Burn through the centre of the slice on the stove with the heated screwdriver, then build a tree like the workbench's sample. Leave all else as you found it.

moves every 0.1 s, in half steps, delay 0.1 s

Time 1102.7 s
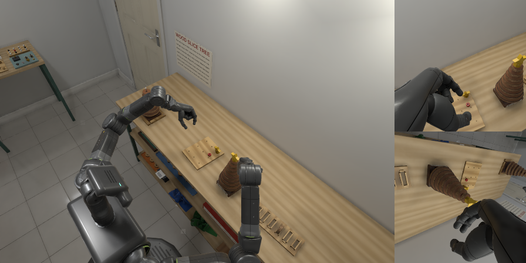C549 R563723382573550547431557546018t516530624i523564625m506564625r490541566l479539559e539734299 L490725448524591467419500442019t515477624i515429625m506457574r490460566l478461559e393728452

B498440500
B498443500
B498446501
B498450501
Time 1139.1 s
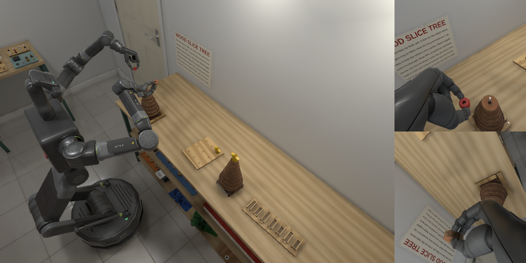C549 R434719521557500582500600500008t515533625i524556625m506558626r489543556l478541551e439730427 L398724571518591463410500457008t516470624i515437625m507457568r490459560l478460555e301723571

hold
R496498502
hold
hold
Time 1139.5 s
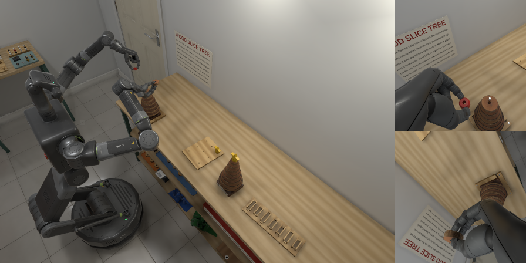C549 R434719522557500582500600500008t515533625i524556625m506558626r489543556l478541551e439730428 L397724572518591463410500457008t516470624i515437625m507457568r490459560l478460555e301723571

hold
L509510489
L518526480
L529540473502500500500
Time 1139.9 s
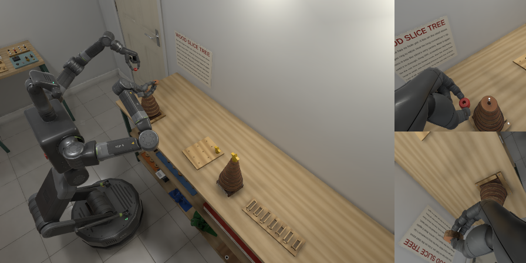C549 R434719521557500582500600500008t515533625i524556625m506558626r489543556l478541551e439730428 L398726571518591463410500457008t516470624i515437625m507457568r490459560l478460555e301723571

L534544470
L536550468502500500500
L534548468
L530542471
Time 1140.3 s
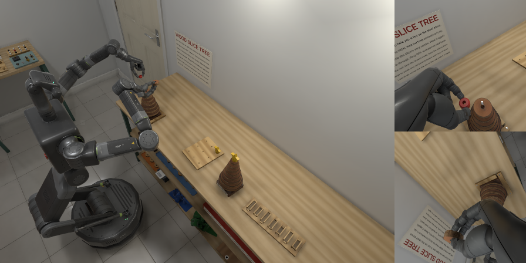C549 R434719521557500582500600500008t515533625i524556625m506558626r489543556l478541551e439730428 L407738564518592464410501457008t516470624i515437625m507457568r490459560l478460555e305729570

L523530479
L514518486
hold
hold
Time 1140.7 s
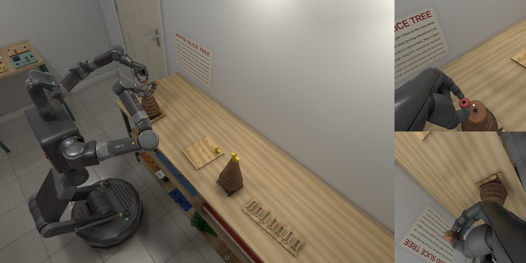C549 R434719521557500582500600500008t515533625i524556625m506558626r489543556l478541551e439730428 L410742561518592464410501457008t516470624i515437625m507457568r490459560l478460555e307731570

hold
hold
L501500492502500498500
L506504485
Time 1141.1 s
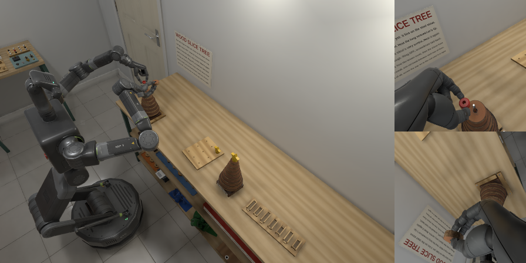C549 R434719521557500582500600500008t515533625i524556625m506558626r489543556l478541551e439730428 L410742561518592464410501457008t516470624i515437625m507457568r490459560l478460555e307731570

L506508481
L506508481
L504510486500500498500
L503510492
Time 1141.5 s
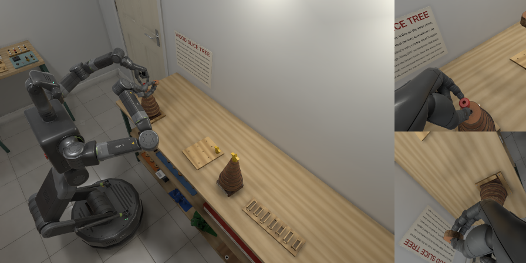C549 R434719521557500582500600500008t515533625i524556625m506558626r489543556l478541551e439730428 L411744558519592465410502457008t516470624i515437625m507457568r490459560l478460555e308732570

L500508496
L500508496
L498512498
L498518498
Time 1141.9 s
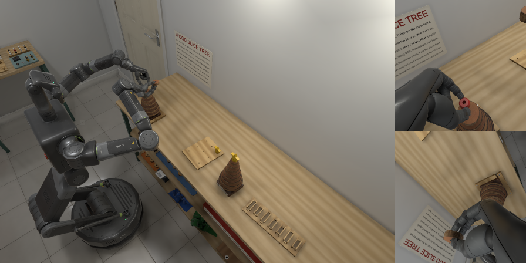C549 R434719521557500582500600500008t515533625i524556625m506558626r489543556l478541551e439730428 L412747558519592465410503457008t516470624i515437625m507457568r490459560l478460555e308734570

L498524498e494506501
L498530498t499496499i501505499
L498526498
L500522498t499497499i500504499
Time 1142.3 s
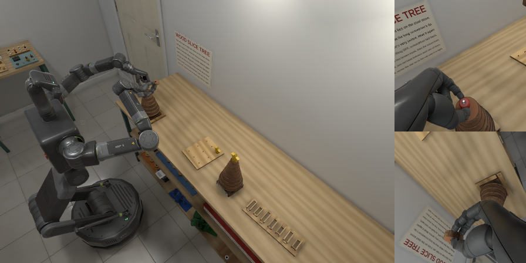C549 R434719521557500582500600500008t515533625i524556625m506558626r489543556l478541551e439730428 L412752558519592465410503457008t515470624i515437626m507457568r490459560l478460555e306735570

L500514498t501499500i500501500
L498510498t501500500i500499500
L498504498t501501500i500498500
R496498500 L498498498t501502500i500498500
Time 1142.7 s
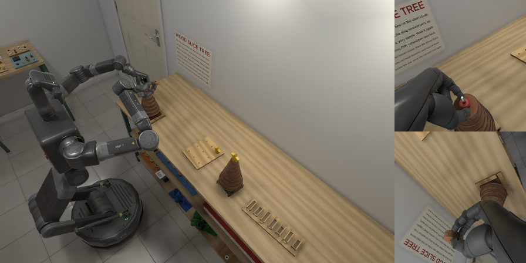C549 R434719521557500582500600500008t515533625i524556625m506558626r489543556l478541551e439730428 L412756558519592465410503457009t515471624i515436626m507457568r490459560l478460555e305737570

R486506512 L496486504t500503500i499497500
R477516525502500502500 L489474509500502500500t500506500i500494500m500500501r500500501l500500501
R465524540 L476464517500504500500m500500502r500501503l500500502
R458528549502500502500 L461458522500506500500t500504500m500500502r500502503l501501503
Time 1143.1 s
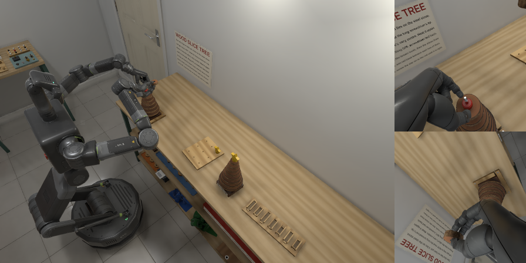C549 R431722525557500582499600500008t515533625i524556625m506558626r489543556l478541551e438731431 L410753559519592465409502458016t515475624i515431626m507457569r490459561l478460555e305737570

R453530555502500504500 L442456527500508500500m500500502r500501503
R453532553504500504500 L428460530500512502500m500500504r500500502l501501502
R453532553504500504500 L418460531500514502500r500500502l500500502
R453534553 L414460530500516502500r500500502
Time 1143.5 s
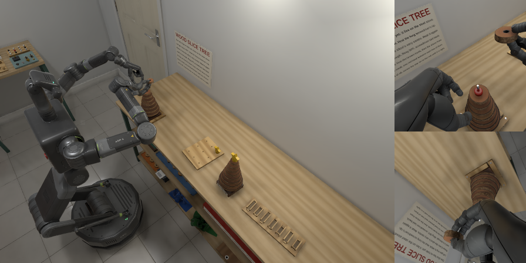C549 R421729537557500582497600502008t515533625i524556625m506558626r489543556l478541551e434733442 L398745565516592464407502464019t515478624i515429626m507457572r490460564l479461559e297734572

R456530551502500504500 L414462528498516502500e443488501
R458530549504500504500 L418464527498514502500m500500501e448486500
R463526542 L431468522500512502500e460488499
R470520531502498502500 L448476518500510502500
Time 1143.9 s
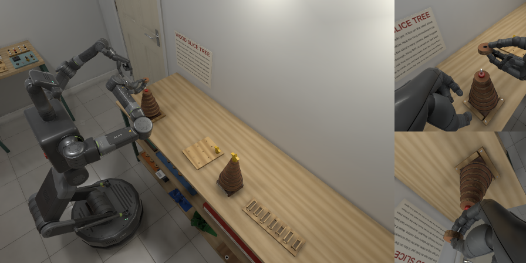C549 R412736549557501582494600503008t515533625i524556625m506558626r489543556l478541551e427736452 L380737572512592461404501474020t515478624i515429626m507457574r490460566l478461560e285732572

R484508516 L471484509
hold
hold
hold
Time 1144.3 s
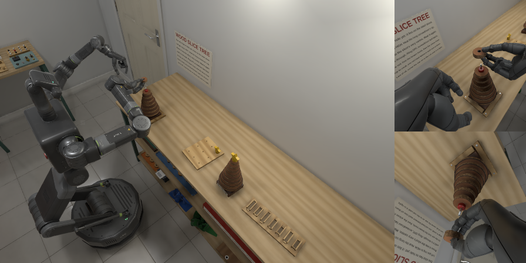C549 R409738552556501583493600504008t515533625i524556625m506558626r489543556l478541551e424737456 L374735574510592461403500477020t515478624i515429626m507457574r490460566l478461560e281731572

hold
hold
R498510496
R501524492
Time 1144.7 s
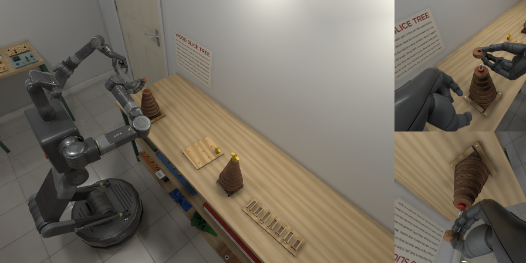C549 R409738552556501583493600504008t515533625i524556625m506558626r489543556l478541551e424737456 L374735574510592461403500477020t515478624i515429626m507457574r490460566l478461560e281731572

R501536492
R500540496
R498536498
R498528496
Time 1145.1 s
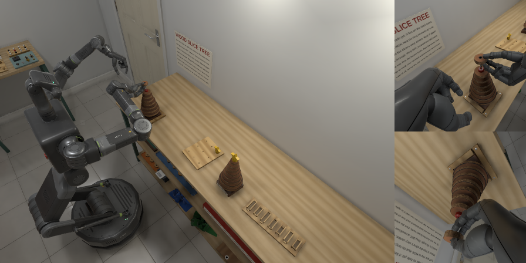C549 R409747552556501583493600504008t515533625i524556625m506558626r489543556l478541551e425742455 L374735574510592461403500477020t515478624i515429626m507457574r490460566l478461560e281731572

R500522496
R500518496 L500496496
R500514498 L507494495500496500500
R500508498t502511496i498492497m500497498 L515488494500490500500
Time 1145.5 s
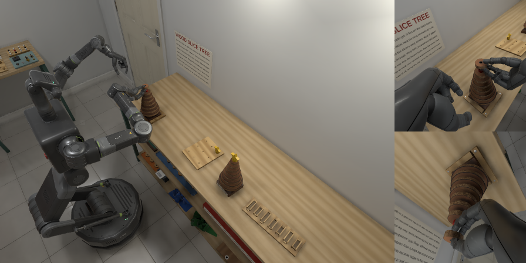C549 R409751552556501583493600504008t515533625i524556625m506558626r489543556l478541551e425744454 L374735574510592461403500477020t515478624i515429626m507457574r490460566l478461560e281731572

Rt501504499i499497499m500499499 L521484492500484500500
R500496496t500499500i500501500m500501500 L525482491500482500500
R499494494t500499500i500502500m500502500 L529480489500480500500
R497496494t500498500i500502500m500502500 L531478490500480500500
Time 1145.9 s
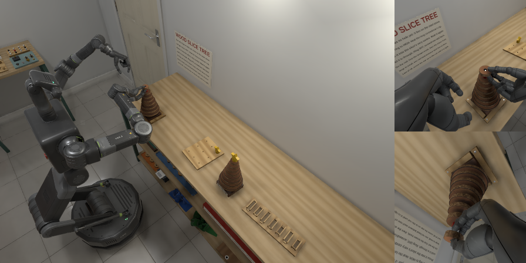C549 R409752552556501583493600504012t515531625i524557626m506559625r489543556l478541551e425745454 L380731573515591462407500464020t515478624i515429626m507457574r490460566l478461560e285729572

R495500491t500498500i500502500m500503500 L531478490500478500500
R493504489t500496500i500505500m500504500r500499501l500499501 L529480489500478500500
R492506485t500499500i500505500r500499502l501497503 L527480491502480500500
R490506483r500500505l500499504 L527480489502482500500
